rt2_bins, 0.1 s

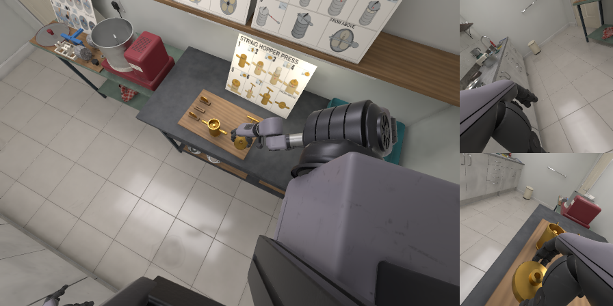R 234 -369 92, 3 17 -98, 99 -16 0, 63, tips 14 7 125, 24 86 125, 5 86 125, -12 41 58, -27 37 54. L 592 425 151, 0 0 -100, -100 0 0, 96, tips 15 12 123, 26 -105 124, 5 -106 125, -16 -106 122, -40 -102 103. Base. Camera 178 -49 891, 11 -29 -95, -94 -34 0

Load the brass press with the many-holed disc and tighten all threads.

0 136 126 136 128 128 154 126 128 128 128 128 128 128 128 128 128 128 128 128 128 128 128 128 128 128 128 128 128 0 128 128 128 128 128 128 128 128 128 128 128 128 128 128 128 128 128 128
